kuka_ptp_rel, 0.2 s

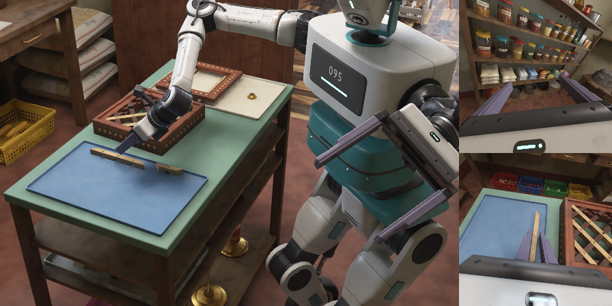R joints 94 52 -118 107 -137 83 119, 537 -398 61, 43 -54 -73, -78 -62 0, 20. L joints 15 64 46 138 66 -93 -124, 425 425 440, 95 8 -29, 20 -88 44, 128. Torso joints 306. Base. Camera 885 931 967, -38 -73 -57, -89 45 1

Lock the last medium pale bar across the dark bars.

R: PTP_REL {A1 -1.02, A2 -0.62, A3 -0.07, A4 -0.98, A5 -0.14, A6 -0.39, A7 0.25}
R: GRIP(24.1)
L: PTP_REL {A1 0.00, A2 0.02, A3 -0.05, A4 -0.02, A5 -0.02, A6 0.03, A7 0.01}
